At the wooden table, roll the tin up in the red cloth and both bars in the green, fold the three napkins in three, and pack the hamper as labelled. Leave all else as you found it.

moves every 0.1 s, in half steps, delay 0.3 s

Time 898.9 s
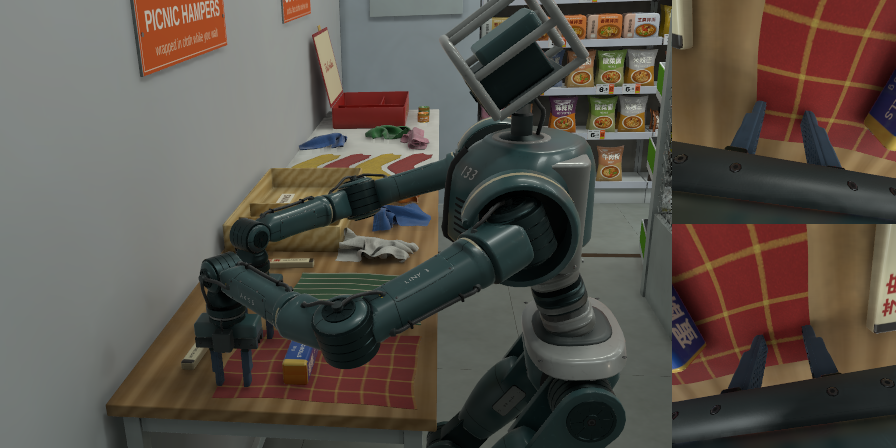C519 R454674572500600501401500512040e509619625 L448674529500600500599500488040e501621477

R500508500 L500508500
R500508500 L500506500
R500508500 L500508500
R500508500
R500510500 L500508500500500500500
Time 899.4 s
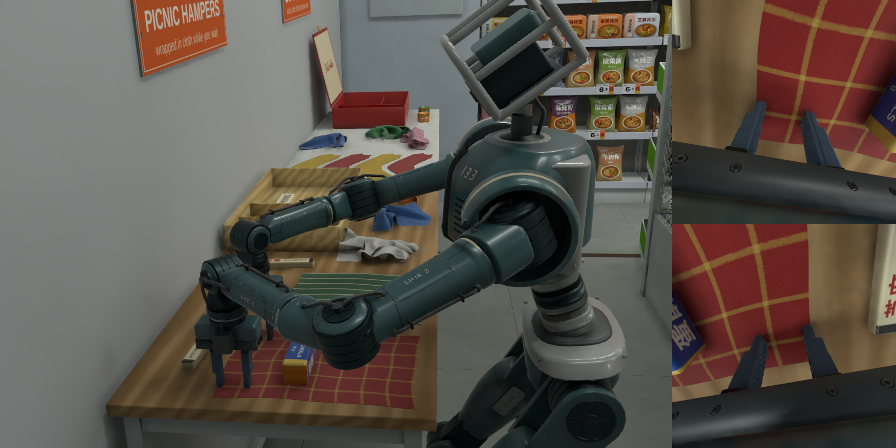C519 R454675573500600501401500512040e509620625 L448675529500600500599500488040e501622477

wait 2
R500510500500500500490 L500508500500500500490
R500508500500500500490 L500508500500500500490
R500508500500500500490 L500508500500500500490
R498508501500500500490 L500508500500500500490
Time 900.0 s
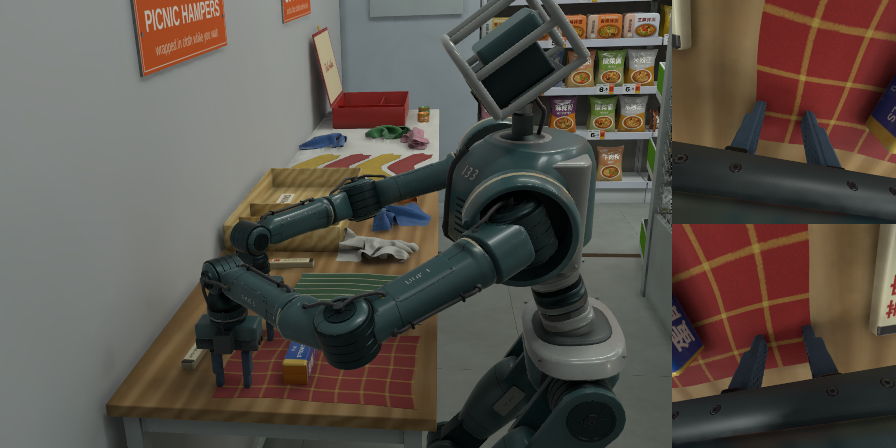C519 R454675572500600501401500512040e509620625 L448675529500600500599500488040e501622477

R498508501500500500490 L499508498500500500490
R498508501500500500490 L499508498500500500490
R501508502499500498490 L499508498500500500490
R501508502499500498494 L499508498499500498492
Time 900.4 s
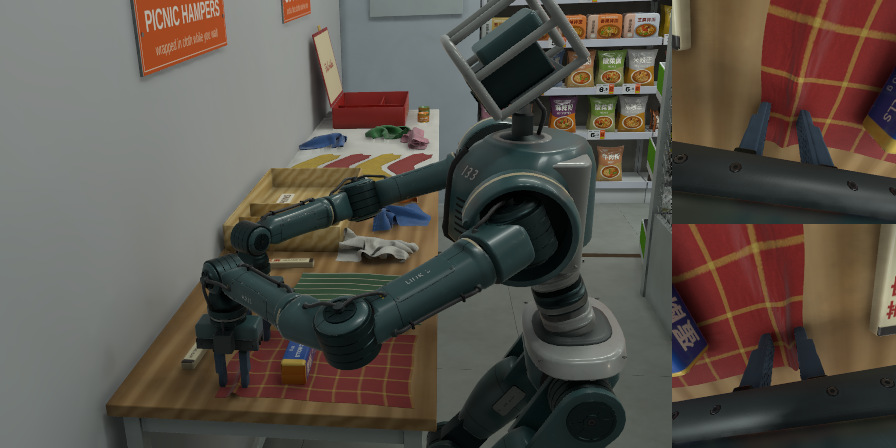C519 R454675572499600501401499512019e509620625 L448675529500600500599500488022e501622477

L499508498499500498494
hold
hold
hold
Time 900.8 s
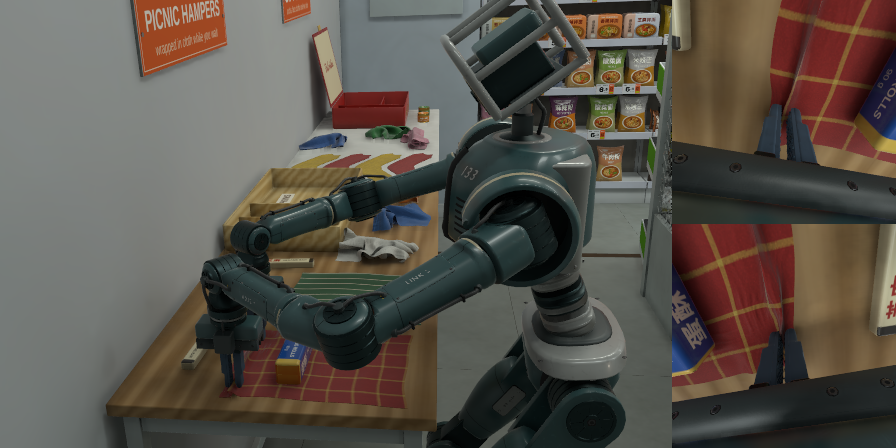C519 R454675572499600500401499512002e509620625 L448675529500600500599500488004e501622477

R500510500
hold
hold
R500508500
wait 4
R500510500
hold
hold
R500508500
hold
L499510498
hold
R500510500 L499508498
hold
hold
R500508500
hold
hold
hold
R500510500
hold
hold
R500508500
hold
hold
R500510500
hold
hold
R500508500
L499510498
hold
R500510500 L499508498
hold
hold
hold
R500508500
hold
hold
hold
R500510500
hold
hold
R500508500 L499510498
hold
hold
R503502500 L500502500
R506494501 L502494499
R507482499 L504484499
R509472498 L506472498
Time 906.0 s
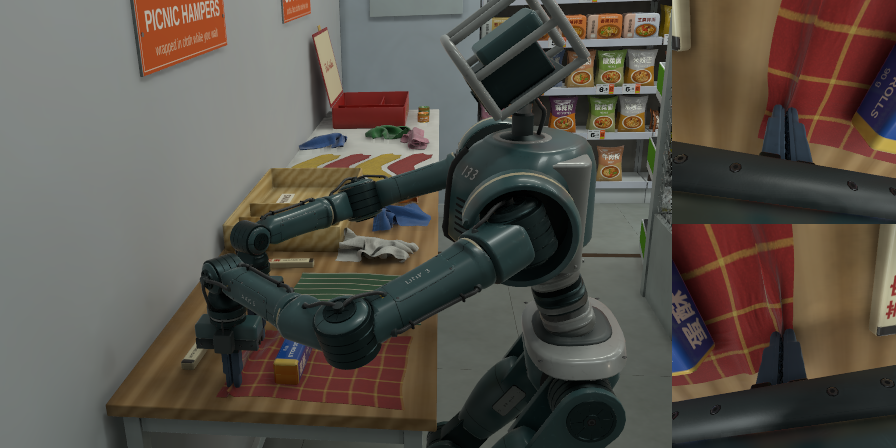C519 R454675572500600500401500512002e509620625 L448675529500600500599500488002e501622477

R512470499 L510470497
R513472500 L513472497502500499500
R516474500 L516474498
R519474498 L517474499
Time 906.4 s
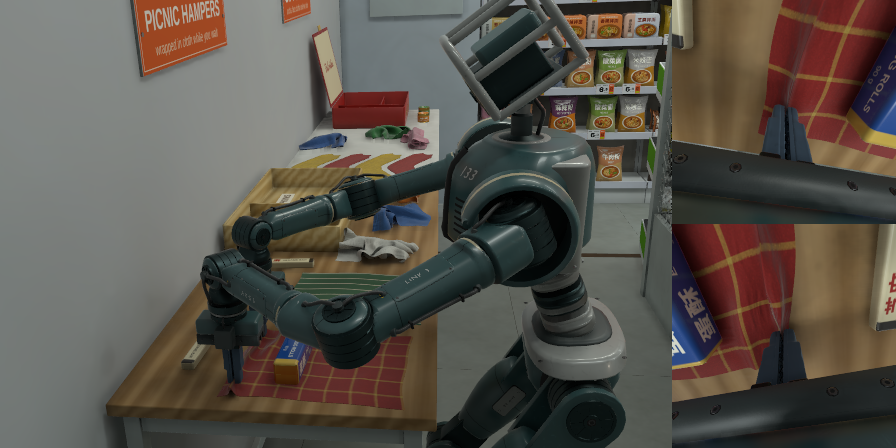C519 R456671572500600500401500512002e509618627 L449671529500600500599500488002e501620475

R520476497 L520476497
R520476497 L520478497
R523480497 L523480497
R526482497 L525482496
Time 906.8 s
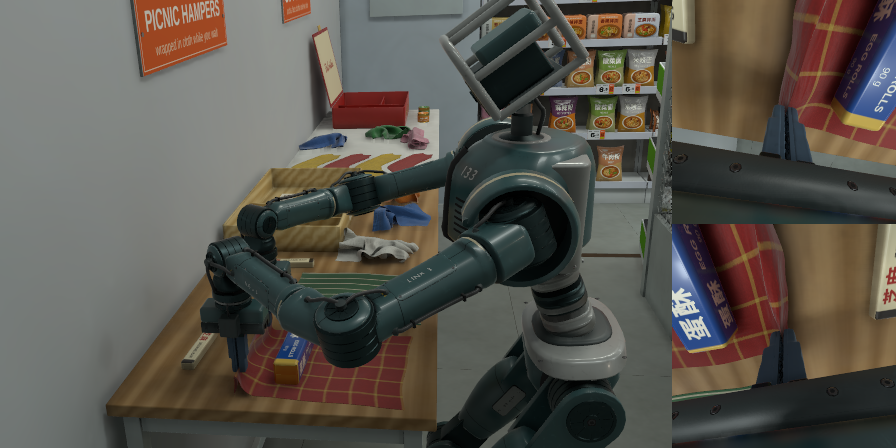C519 R460666572500600500401500512002e509617630 L452666528500600500599500488002e502618473

R526484497 L526484497
R529486498 L526486497
R529488498 L529490495
R530492496 L532492495
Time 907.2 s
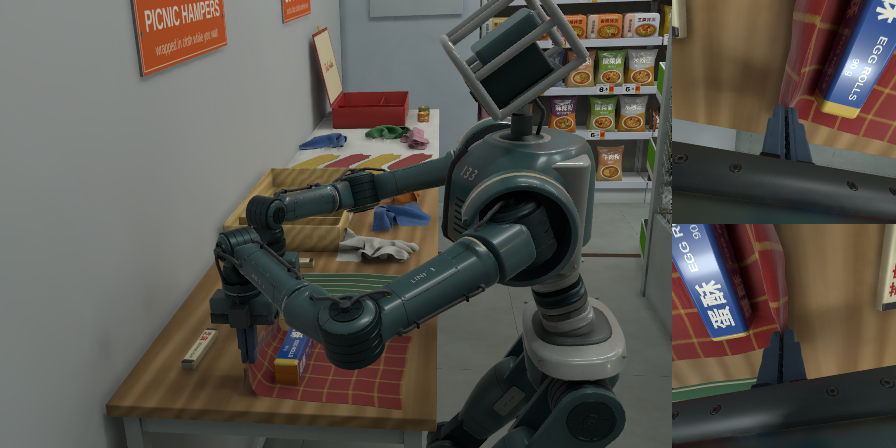C519 R464661571500600500401500512002e509617632 L457661528500600500599500488002e504618470

R530496496 L530496496
R530500496 L530500496
R530506496 L530506496
R530510496500500497500 L529510495
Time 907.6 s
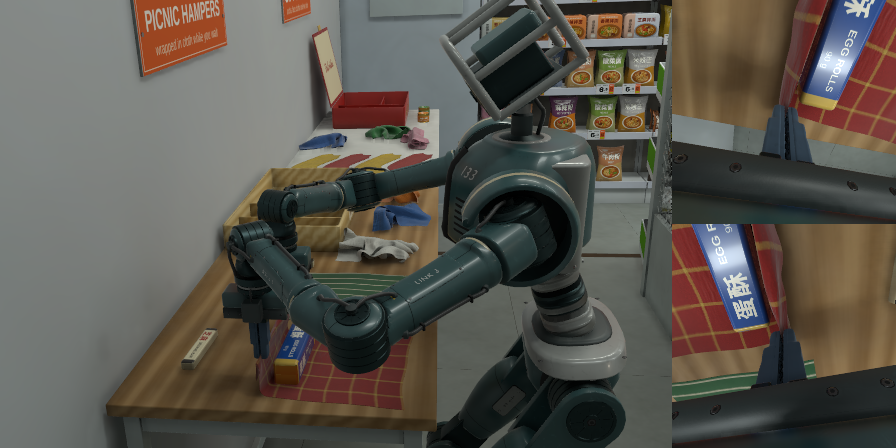C519 R470659570500600500401500512002e510618635 L463659527500600500599500488002e506618466

R526514497 L523514497
R519516498 L519516498
R513514500 L514514499
R507510499 L509510498
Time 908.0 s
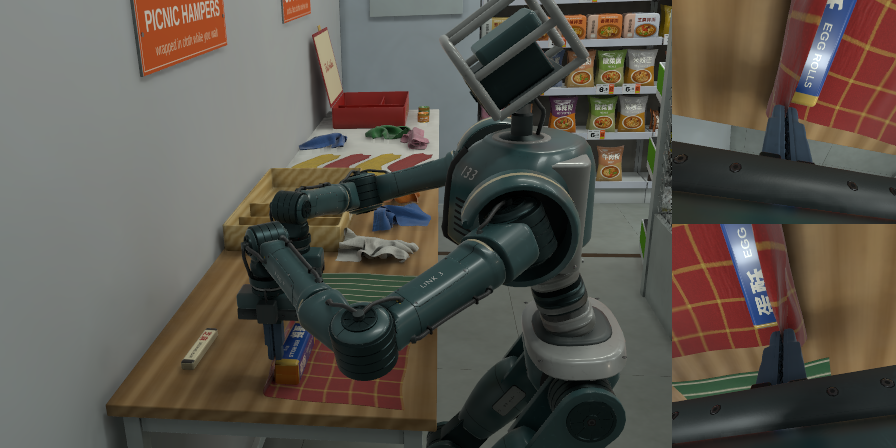C519 R477660570500600500401500512002e511620636 L469660526500600500599500488002e508619463

R504506499
L502502499
hold
hold
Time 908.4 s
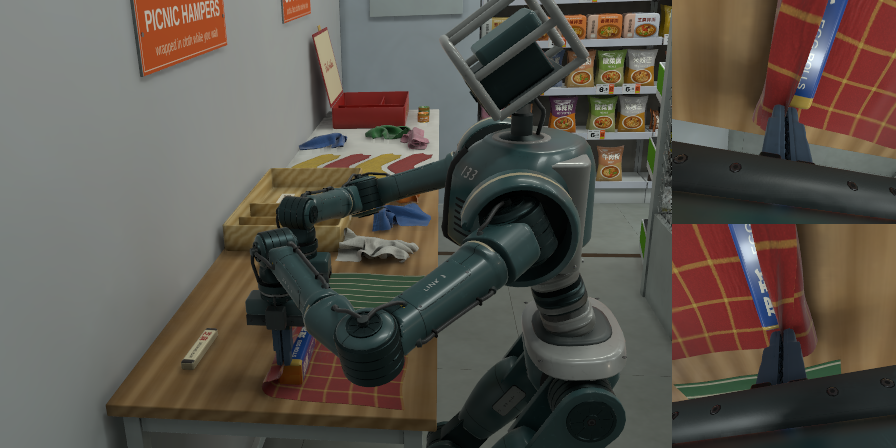C519 R479663569501600500401501512002e511622637 L472663526500600500599500488002e509620462

R500500500500500500510 L500500500500500500510
hold
hold
hold
hold
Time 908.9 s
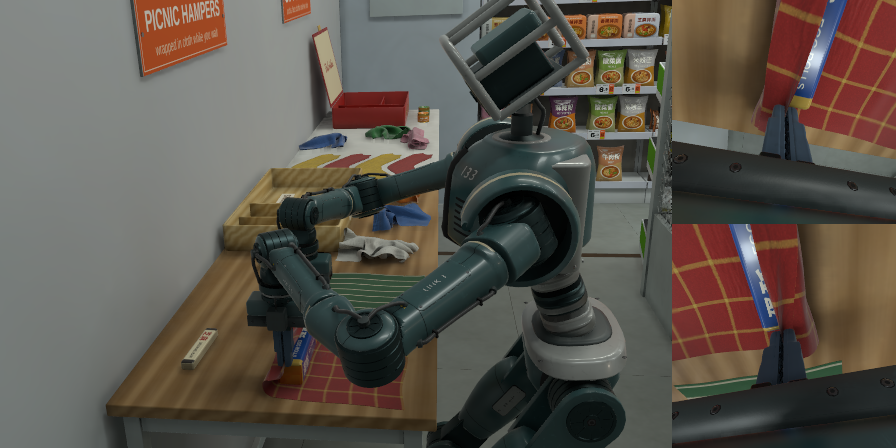C519 R479663569501600500401501512007e511622637 L472663526500600500599500488007e509620462

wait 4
R505500496 L504500505
R508500491e499494498 L509502508
R514500489 L516502508
R517500489 L519500505
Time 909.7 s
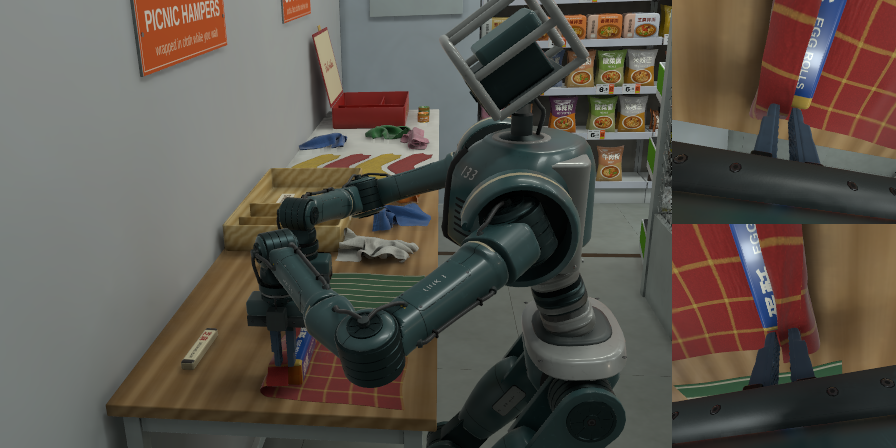C519 R479663569501600500401501512012e511622637 L472663526500600500599500488012e509620462

R519500492 L522500503
R522500495 L523500500
R523500497 L524500499
R523500497e498492507 L523500497
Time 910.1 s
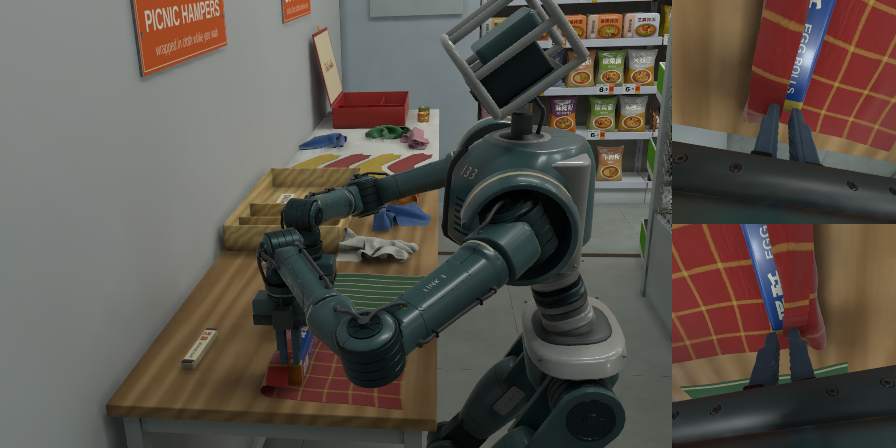C519 R482663567501600500401501512012e511622636 L475663527500600500599500488012e510620462

R522500495e496486508 L522500498e507496489
R522498495e497486505 L522498498
R520494497e498492504 L522494498
R520490499e499494506 L520490497
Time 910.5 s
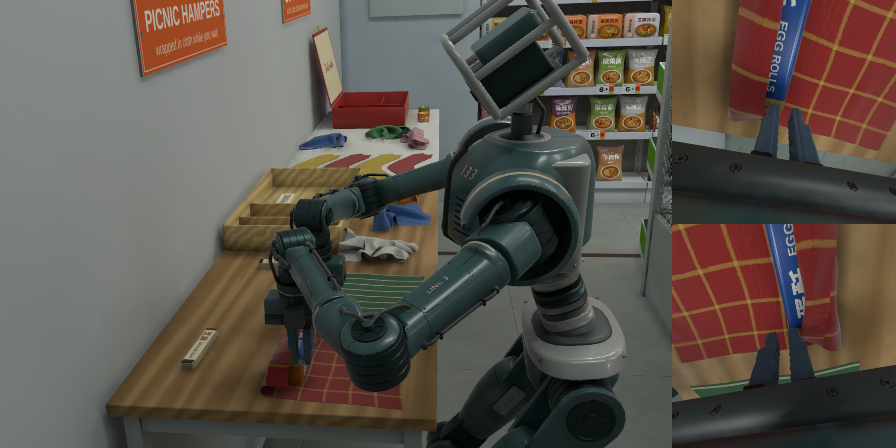C519 R487663566500600500401500512012e511621637 L480663527500600500599500488012e511620460

R518486501e498488504 L518486496
R516482500e497482505 L515482496
R516482500e495480504 L515482496
R514482502e495478504 L512482496
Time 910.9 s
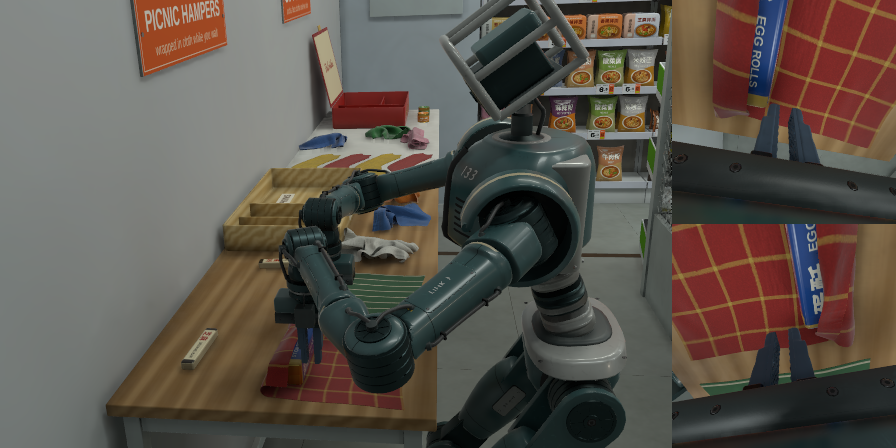C519 R491661566500600500401500512012e511619638 L485662527500600500599500488012e512619458

R511484501e497482505 L512484496
R510486500 L510486497
R510490500 L509490498
R507492499 L504492499
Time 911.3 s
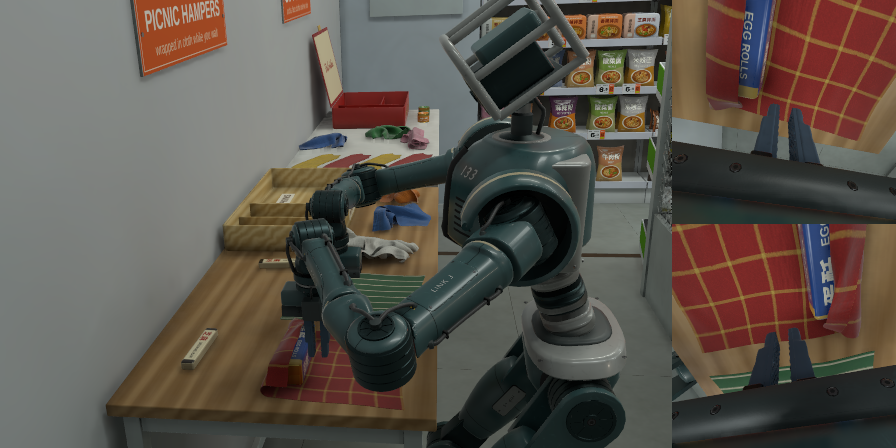C519 R494658566500600500401500512012e510614639 L487658526500600500599500488012e513618457

R503496500
L502498499
hold
L500500500
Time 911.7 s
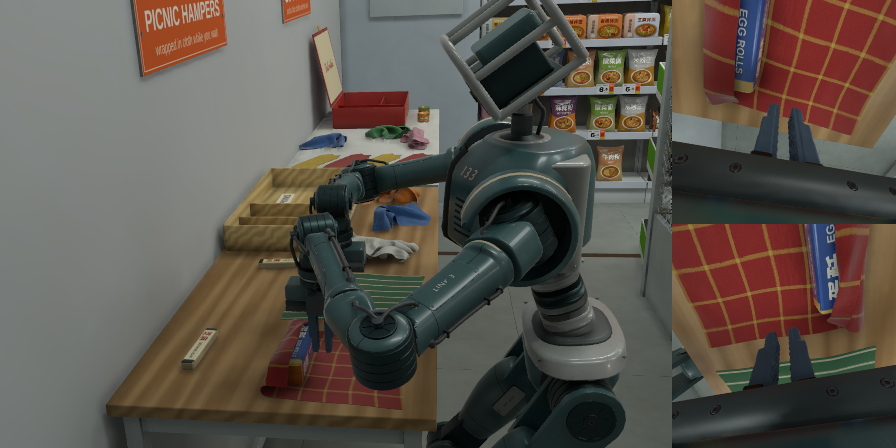C519 R496656566500600500401500512012e510614640 L489656525500600500599500488012e513617456

hold
R500490500e500490500 L500490500e500488500
R500474500e500474500 L500474500e500472500
R500456500e499458498 L500458500e500458500
R500450500e499452498 L500450500e498454501
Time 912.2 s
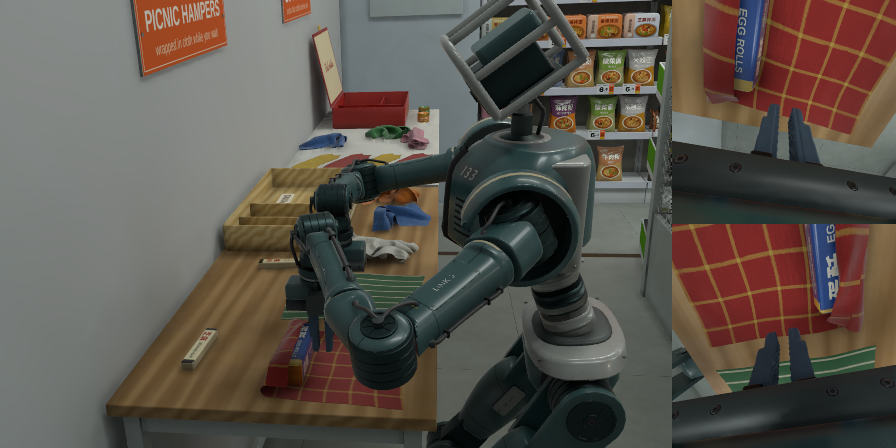C519 R496656566500600500401500512012e510613639 L489656525500600500599500488012e513616456

R500448500e499452498 L500448500e498454501
R500454500e499456498 L500454500e500456500
R500468500e502464499 L500468500e502462499
R500486500e502478499 L500484500e502476499
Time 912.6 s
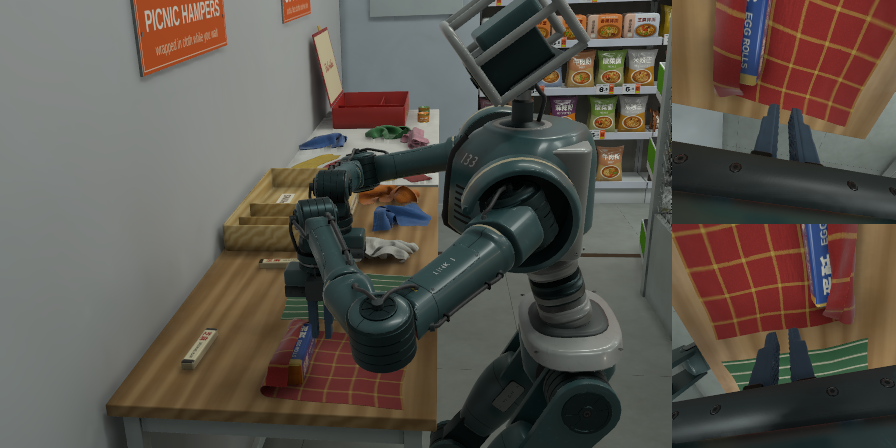C519 R496646566500600500401500512012e510604639 L489646525500600500599500488012e513607456

R500498500
L500502500
hold
hold
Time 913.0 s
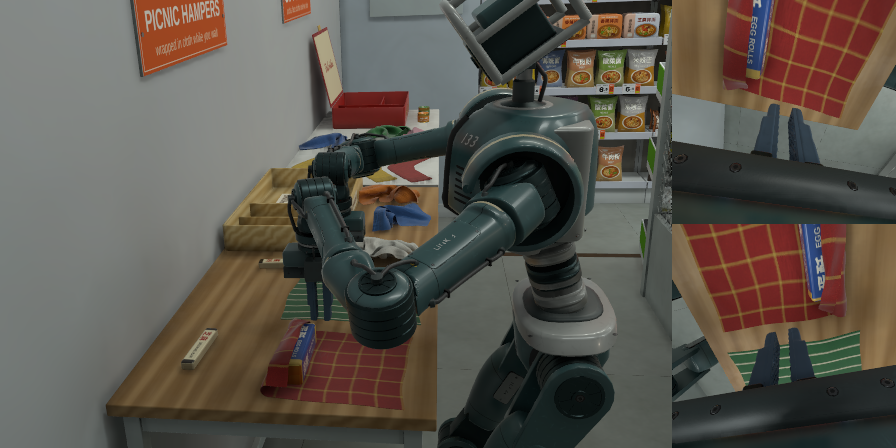C519 R496641566500600500401500512012e510599639 L489641525500600500599500488012e513602456

R509508498500500500518 L509508498500500500518
R520520497 L519518495
R532530495500500497500 L532530492500500497500
R539536492 L538536490
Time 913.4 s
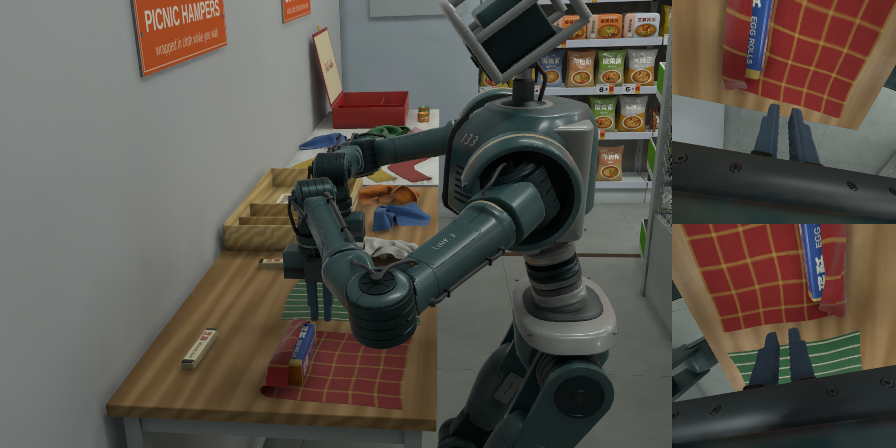C519 R496641566500600500401500512012e510599640 L489641525500600500599500488012e513602456

R541542491500500497500 L541540491500500497500
R542542492500500497500 L543540489
R542542492 L543542489500500497500
R542542492500500497500 L543540489499500496500
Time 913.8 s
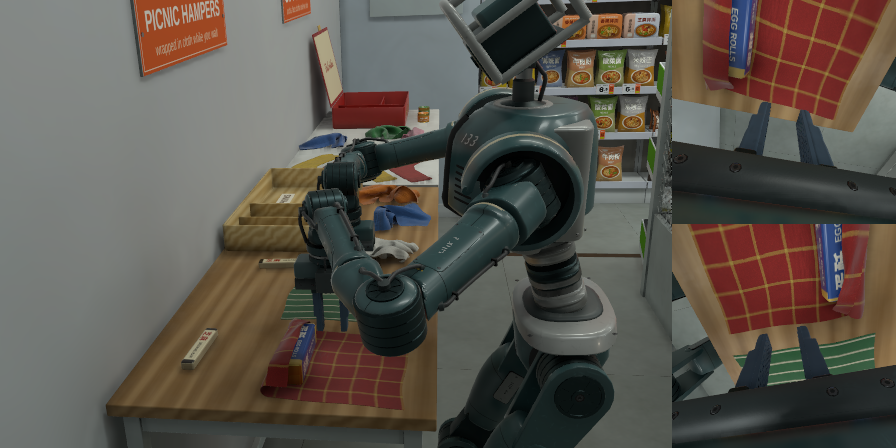C519 R503647565501600500401501512030e511604639 L496647524501600500599499488030e518604453

R542540492498500497500 L541540491
R542540492 L541540491
R541540493 L542540492
R542540492501500502500 L542540492
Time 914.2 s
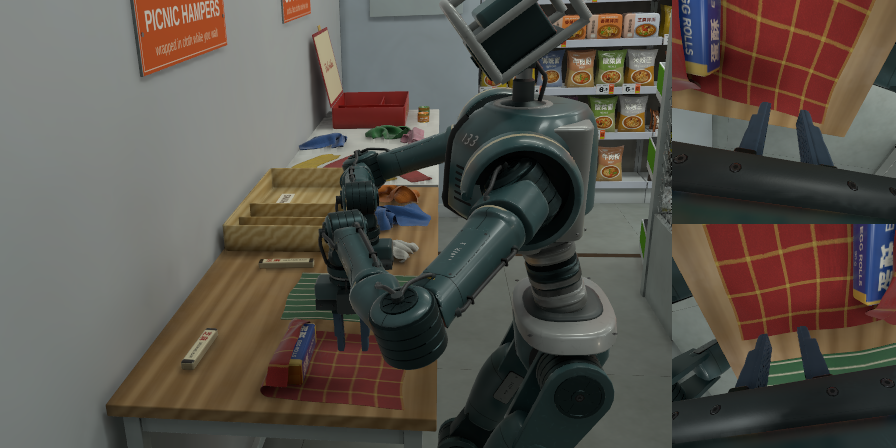C519 R511656563503600500401503512030e513610638 L505656522504600500599496488030e523607449

R542540495502500503500 L541540493500500503500
R540538496501500504500 L539538495502500506500
R538536496499500506500 L538534496502500506500
R532532495499500506500 L530530496501500504500
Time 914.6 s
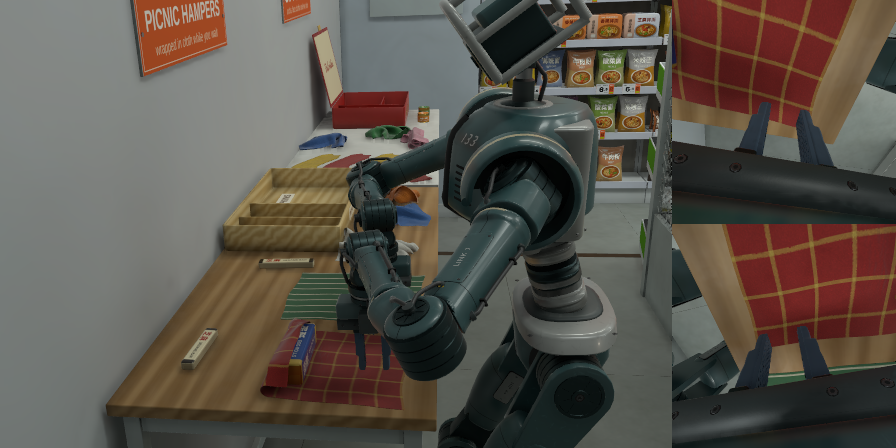C519 R520665561503600500401503512030e515616637 L513665520504600499599496488030e528609447

R520526497 L522526498
R512520499 L513520497501500502500
R506510501 L506510498
R503504500
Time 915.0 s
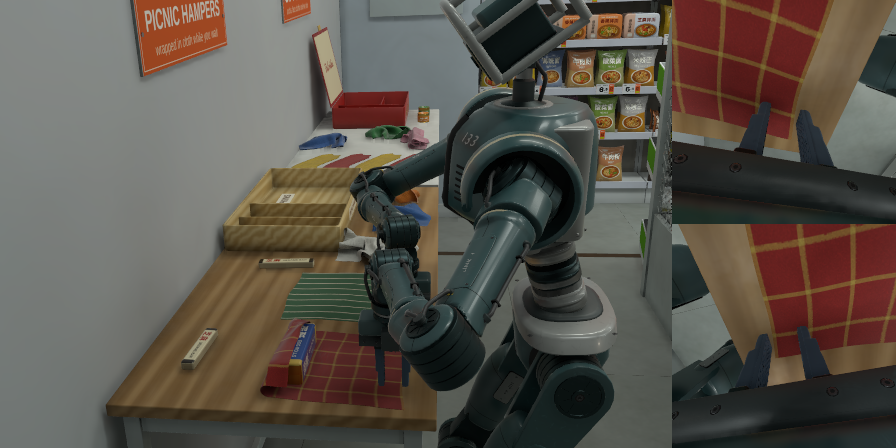C519 R527672561499600500401499512030e517620635 L520672519499600500599501488030e532611445

hold
hold
hold
R500502500 L500502500
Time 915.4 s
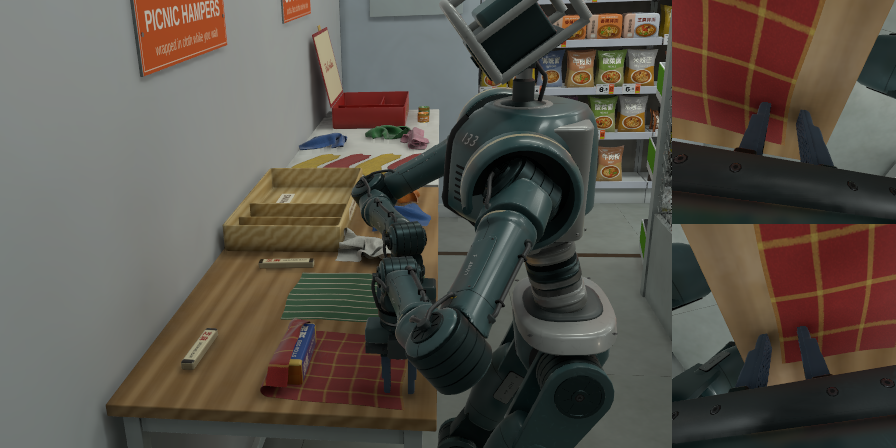C519 R529674560499600500401499512030e517621635 L522674518499600501599501488030e533612444

R500504500 L500504500
R500506500 L501506502
R500506500 L501506502
R500506500 L500506500
R500506500 L500506500
hold
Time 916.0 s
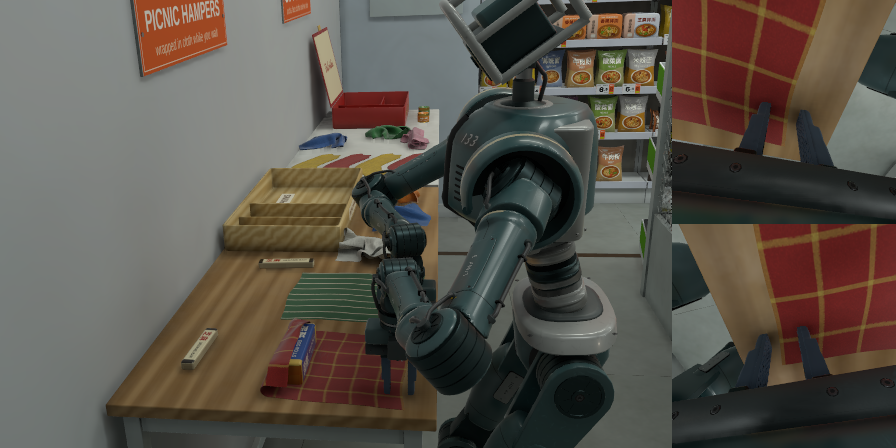C519 R529675560499600500401499512030e518621635 L522675519499600501599501488030e533612445

hold
R500506500502500499470 L500502500500500500470
hold
hold
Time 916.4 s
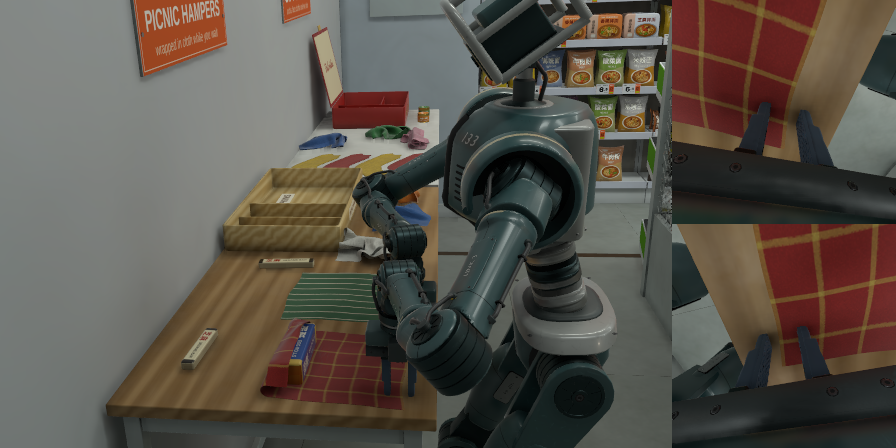C519 R529675560499600500401499512030e518621635 L522675519499600500599501488030e533612445

R501504502
hold
R501506502 L499504498
hold
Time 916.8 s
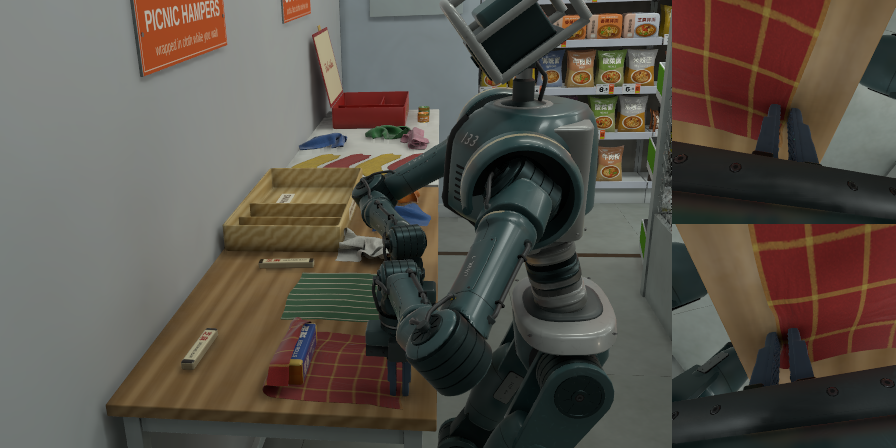C519 R528675560499600500401498512006e517621635 L522675519499600501599501488001e533612445

R502508503
hold
R502506503
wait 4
L496500498499498498500
L493496498
L492490499498500497500
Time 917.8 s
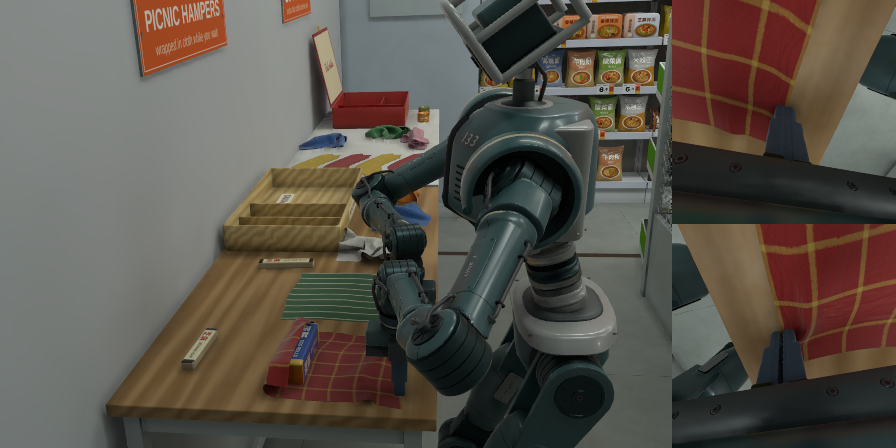C519 R528675560499600500401499512001e517621635 L522675519499600501599501487000e533612445

L493488501
L494492502
hold
hold
